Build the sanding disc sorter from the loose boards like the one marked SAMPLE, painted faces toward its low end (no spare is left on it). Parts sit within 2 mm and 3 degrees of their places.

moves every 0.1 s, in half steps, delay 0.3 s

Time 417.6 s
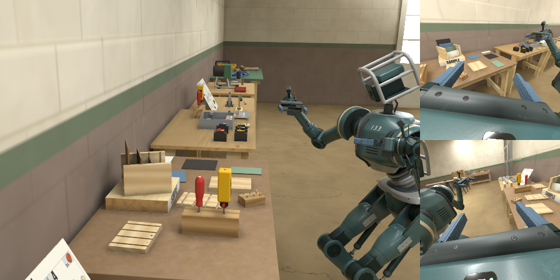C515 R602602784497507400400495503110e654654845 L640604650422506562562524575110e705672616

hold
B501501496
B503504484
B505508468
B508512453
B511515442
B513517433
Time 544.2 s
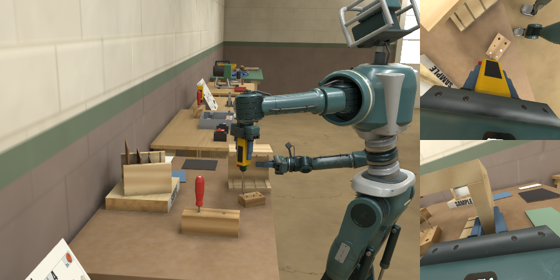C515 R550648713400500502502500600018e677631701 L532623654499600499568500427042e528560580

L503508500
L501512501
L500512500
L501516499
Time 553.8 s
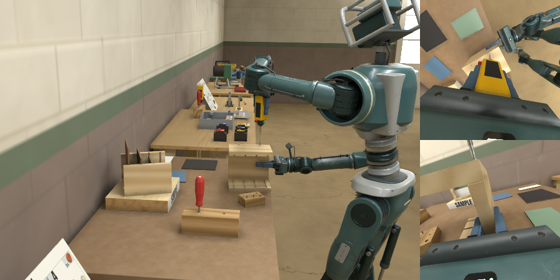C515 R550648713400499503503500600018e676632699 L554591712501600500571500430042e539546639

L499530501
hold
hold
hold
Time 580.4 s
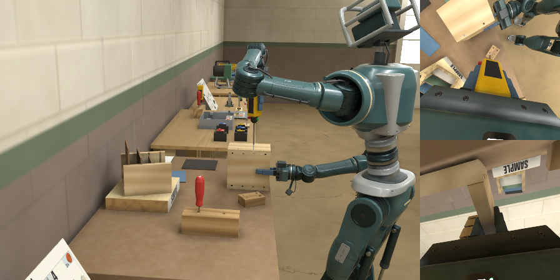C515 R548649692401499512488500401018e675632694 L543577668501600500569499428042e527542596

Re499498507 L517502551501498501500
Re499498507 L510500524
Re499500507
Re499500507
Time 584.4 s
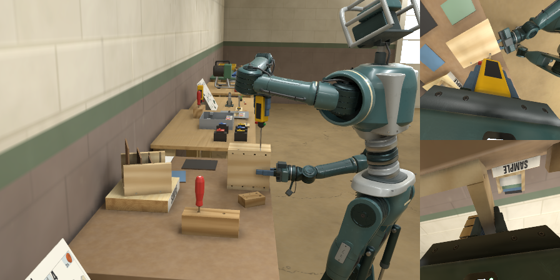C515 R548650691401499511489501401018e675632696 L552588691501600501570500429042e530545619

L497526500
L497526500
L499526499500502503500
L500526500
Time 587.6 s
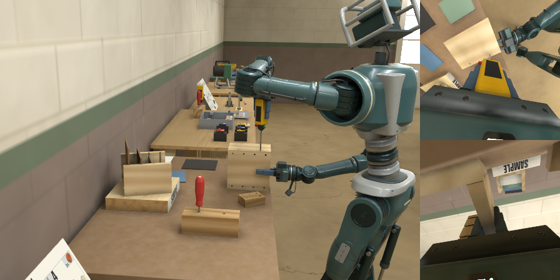C515 R548650692401498512488501401018e675632696 L552591691501600500571500429042e530546619

hold
L497528500
hold
hold
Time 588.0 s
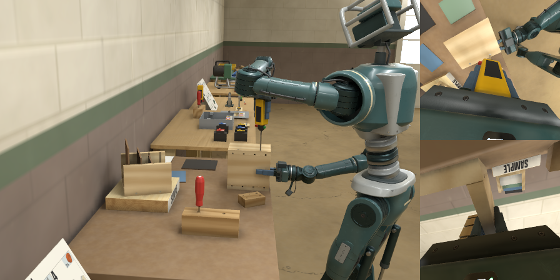C515 R548649692401498512488501401018e675632696 L552591691501600500571500429042e530546619

Re503500494
hold
hold
L499528499
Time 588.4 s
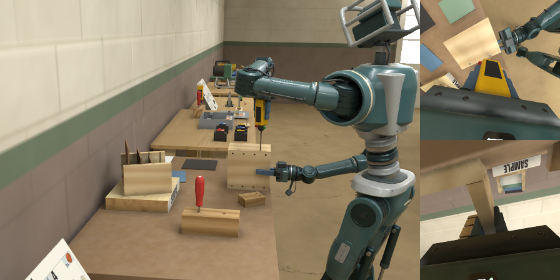C515 R548649692401498512488501401018e675632695 L552592691501600500571500430042e530546619

hold
L497528500
hold
hold
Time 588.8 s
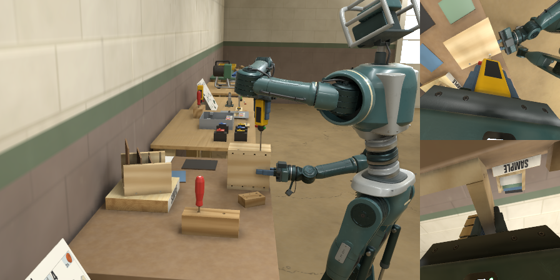C515 R548649692401498512488501401018e675632695 L552592691501600500571500430042e530547619

hold
hold
L499528499
hold
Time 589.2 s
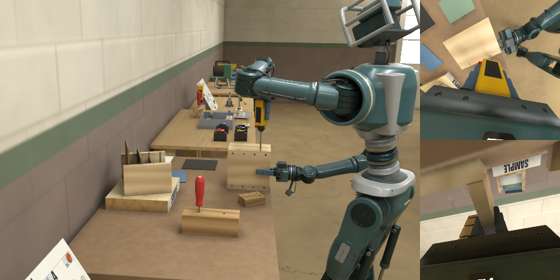C515 R548649692401498512488501401018e675632695 L552592691501600500571500430042e530547619

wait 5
Re503502500 L497522500
Re503502500 L497514500
Re503500500 L496498496
Re501498499 L494480486
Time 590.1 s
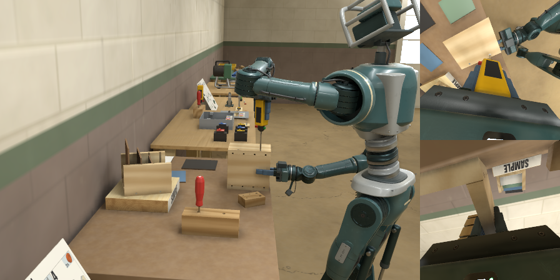C515 R548649692401498512488501401018e675632695 L552592691501600501572500430042e529547619

Re501498504 L487470462
Re500498508 L480468438497498500500
Re499498507 L471474421
Re500498506 L467480408500498500500
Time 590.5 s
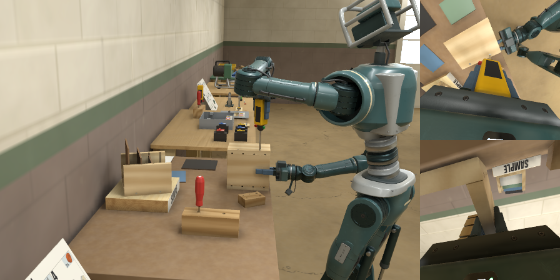C515 R547649691401499511489501401018e675633694 L552591690500600502570501429042e529546618

Re499500504 L466486401
R501496499504502501500e500500503 L466488398499498501500
R501490499516502501500e503500497 L466492401
R503482500527500501500e506500491 L466494401500498500500
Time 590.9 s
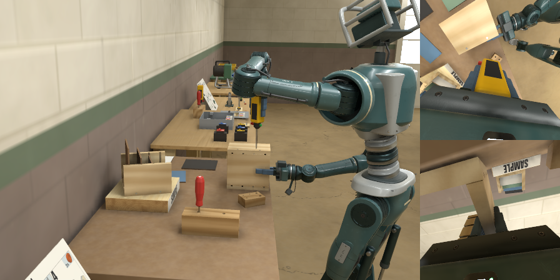C515 R548649692401499511489500401018e675632694 L545586675500600501571500429042e527545602

R501478501544500501500e504502490 L467496405500498500500
R500480500557502500500e503502492 L470498411
R501488499561502498500e501500496 L479498434499498501500
R500490500562502497500e500498503 L486498458
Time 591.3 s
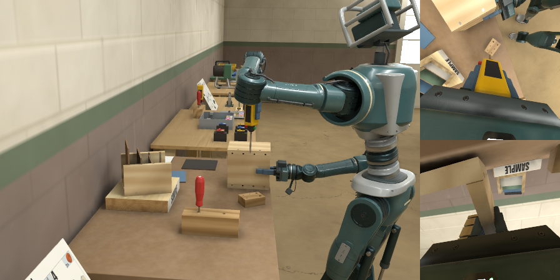C515 R548648691401499512488510401018e676633693 L537584654500600501572501430042e529547580

R501494501562502497500e500498508 L494498480
R501496501564502496500e500500508 L499498493
R500496500564502496500e500500508
R501494499564502496500e500500508
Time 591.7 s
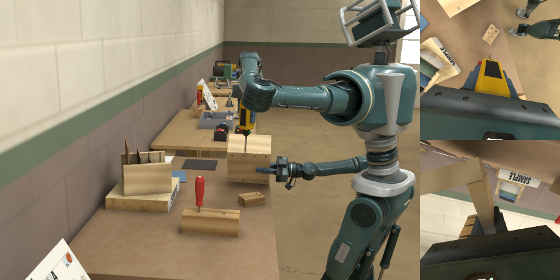C515 R548646692401498511489550414018e676633690 L532584639499600501573501431042e533549566

R501494499564502498500e500498508
R500494500562502497500e500498508
R500494500561502496500e499498510
R500494500557502497500e500500508
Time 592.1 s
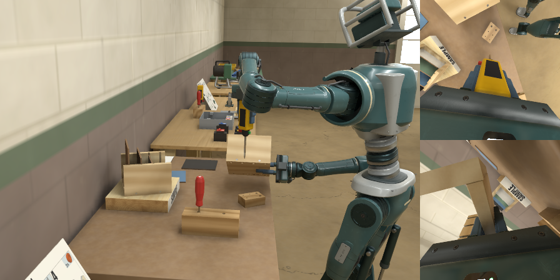C515 R548646692401500511493584446018e676633690 L532584638499600500573501431042e534549565

R501496499542500500500e499500510
R501494499527500501500e500498508
R501494501513500501500e499498507
Re499500507
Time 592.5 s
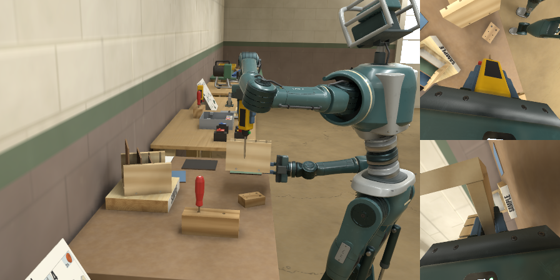C515 R548646692401500512499599487018e676633690 L532584638499600500573501431042e534549565

Re499500510
Re499498510
R500492497501500504500e499498510
Re499500510
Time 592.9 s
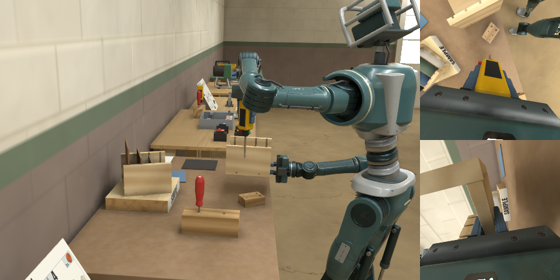C515 R548646692401500511500600499018e677633690 L532584638499600500573501431042e534549565

R500494500e499500510
Re499498510
Re499498510
R501494499e499500510
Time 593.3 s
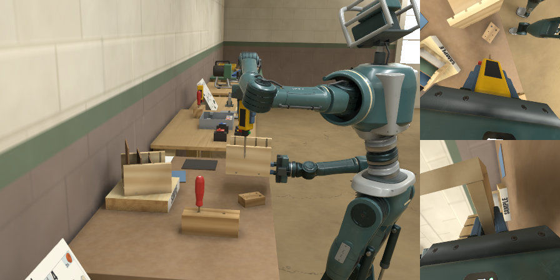C515 R548646692401500511500600500018e676633690 L532584638499600500573501431042e534549565

Re500500508
R503494500e500498511
R510498504e507496524
R521504510500496503500e516496544
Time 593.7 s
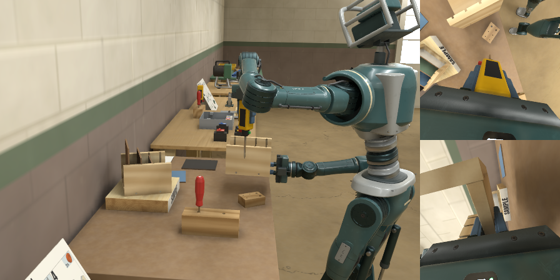C515 R548646692401500511500600500018e676633690 L532584638499600500573501431042e534549565

R541516518500492503500e531488576
R558524527501488504500e540478602
R567532532501486504500e539468609
R562538531501486501500e529464596
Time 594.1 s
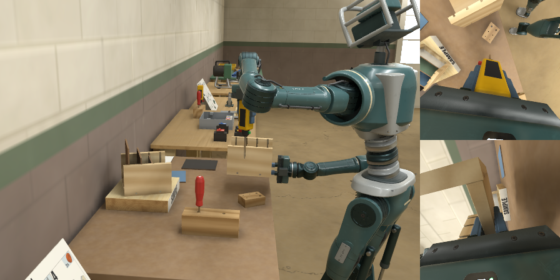C515 R550647693401500510500600500018e678633693 L532584638499600500573501431042e534549565

R547546524501490501500e512470568
R530550515e493484538
R511544506500498503500e483494514
R504540501e479500501
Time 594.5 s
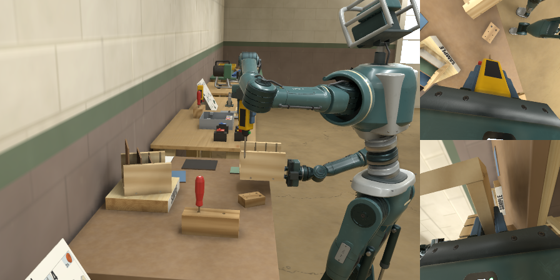C515 R563654698400500501500600500018e686627713 L532584638499600500573501431042e534549565

R500528500e482502496
R500518500e487502496
R500508500e492500497
R500504500e494500500
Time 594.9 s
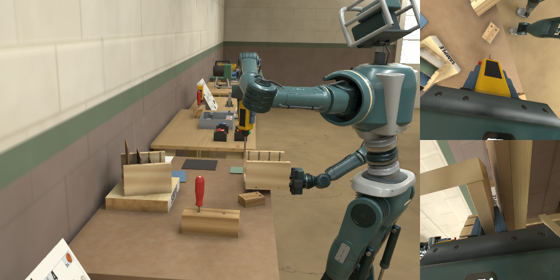C515 R567665701400500498500600500018e684625718 L532584638499600500573501431042e534549565

Re497500500
hold
hold
R500496497
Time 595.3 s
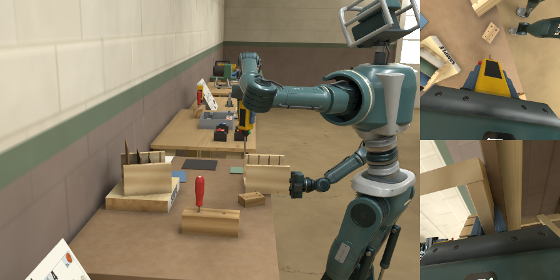C515 R567668701400500498500600500018e682625717 L532584638499600500573501431042e534549565

R501498499500500500514
hold
hold
hold
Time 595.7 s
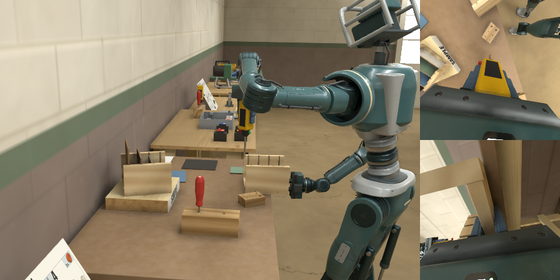C515 R567669700400500498500600500018e682626717 L532584638499600500573501431042e534549565

hold
R500500500
R503498500
R507498501
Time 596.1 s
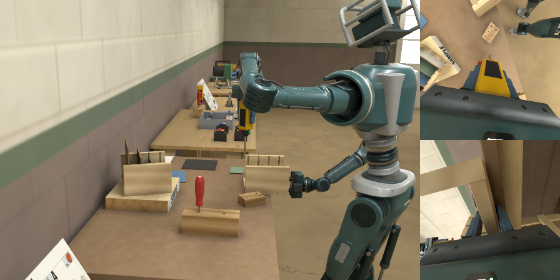C515 R567668700400500498500600500032e682626717 L532584638499600500573501431042e534549565

R516500501
R538500501
R558500501
R565498503
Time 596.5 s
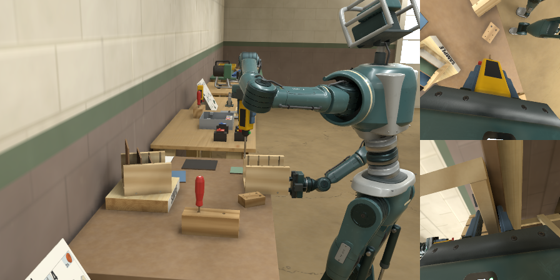C515 R568668701400500498500600500032e683625718 L532584638499600500573501431042e534549565

R562492503
R541478501e540484514
R517468500e524486513
R496470499
